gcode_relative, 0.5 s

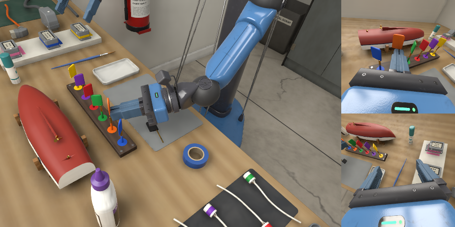R 590 -183 159, 72 28 -64, 36 -93 0, 94. L 698 175 74, 82 -53 -24, -54 -84 0, 2. Camera 925 551 523, -53 -46 -71, -72 69 8

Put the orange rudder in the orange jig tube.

T2 G91 G1 X0.2 Y0.0 Z-3.4 A0.0 B0.0 C0.0 S15.7
